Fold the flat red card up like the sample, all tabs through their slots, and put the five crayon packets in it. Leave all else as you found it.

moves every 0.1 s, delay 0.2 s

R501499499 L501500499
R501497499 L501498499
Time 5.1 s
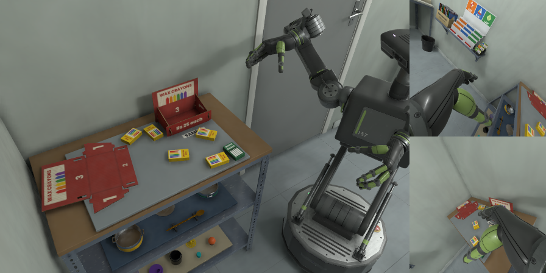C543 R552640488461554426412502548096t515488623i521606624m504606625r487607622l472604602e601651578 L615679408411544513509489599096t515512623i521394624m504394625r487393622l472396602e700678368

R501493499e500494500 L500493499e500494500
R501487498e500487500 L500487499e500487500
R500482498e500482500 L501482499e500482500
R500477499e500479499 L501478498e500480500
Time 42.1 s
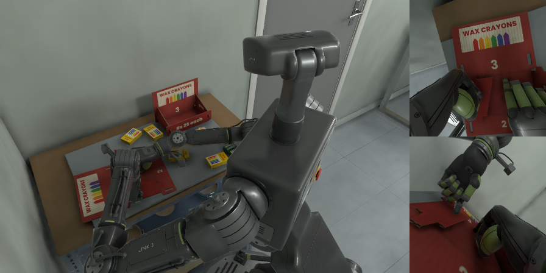C543 R431726439437574475441434454000t521544580i517550625m506543575r490541566l478539559e548706476 L444721421532573560554434552000t521456580i517450625m506456574r490460566l478462560e445684332

L509472482
Ri507475487 L508471481i500499500
L507474484i500503499
L506479489i501503499
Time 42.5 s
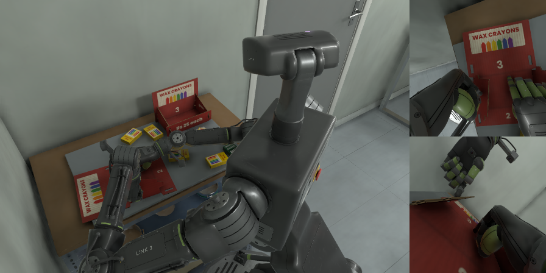C543 R431726439437574475441434454000t521544580i517549625m506543575r490541566l478539559e548706476 L447709414532574560554434553000t521456580i517448626m506456574r490460566l478462560e443680327

L504486493i500501500
hold
Ri507474486
hold
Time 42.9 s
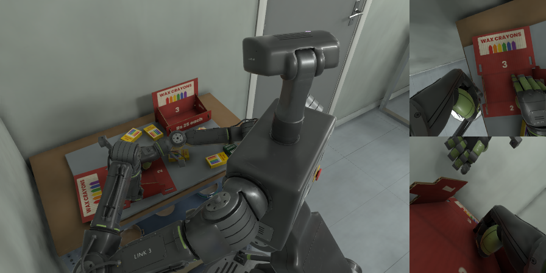C543 R431726439437574475441434454000t521544580i517549625m506543575r490541566l478539559e548706476 L448703410532574560554434552000t521456580i517452625m506456574r490460566l478462560e443677325

hold
Ri507473486
L501499500
L502499500
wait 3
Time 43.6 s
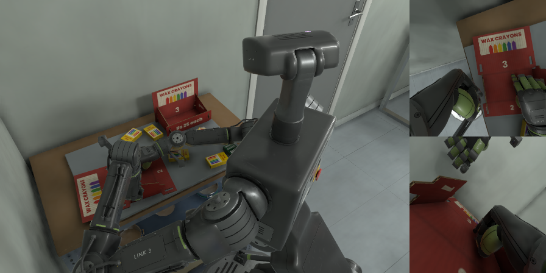C543 R431726439437574475441434454000t521544580i517548625m506543575r490541566l478539559e548706476 L449703410532573560554434552000t521456580i517452625m506456574r490460566l478462560e443677325

R505515496 L497495500500503500500
R501512495 L491490501499507501500
R497507493 L483488501499515503500e493481498
R493502492i507477486 L475489502498524505500e491474496
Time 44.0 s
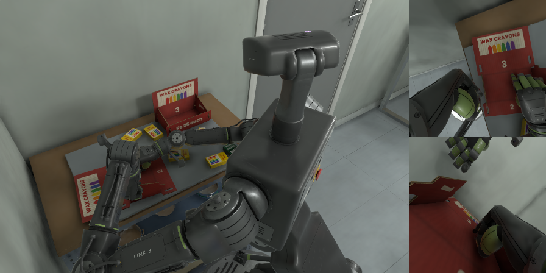C543 R430726438438574475441434454000t521544580i518545623m506543575r490541566l478539559e547706476 L447701410535574558557434550000t521456580i517452625m506456574r490460566l478462560e442676325

R494497493i507479487 L467491502498529507500e492477500
R499492495e495493506 L463493503498532507500
R509488500i505487491e505493511 L460496502498533507500
R519485505499499500500i500499500e514495513 L457499503498533507500
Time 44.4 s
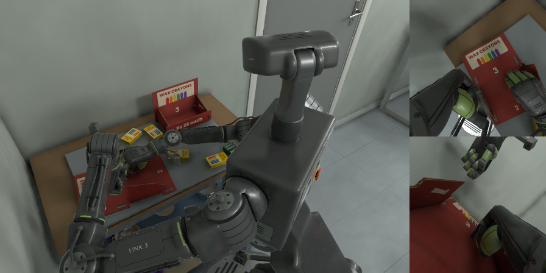C543 R428724436440576474439436453000t521542581i520532617m506543575r490541566l478539559e543704477 L433698411549579538577441523000t521456580i517452625m506456574r490460566l478462560e439666326

R526490507i498510505e521498514 L456503504498533508500
R528493509i498511505 L456506505498534508500
R529497509500499500500i498508504 L457511505498534508500
R529498508499498500500i499507503 L459515504498533508500
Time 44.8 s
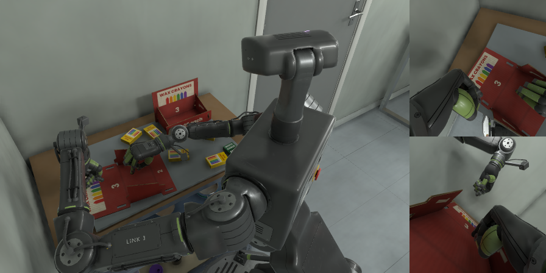C543 R437720439440576474440436453000t521543580i518541622m506543575r490541566l478539559e552702484 L413700411552585510585450482000t521456580i517452625m506456574r490460566l478462560e437662332

R528500508 L463519504498533508500
R527501508 L468522504498532507500
R525503507500499500500 L475526503498526506500
R522504506499498500500 L482527502499520505500
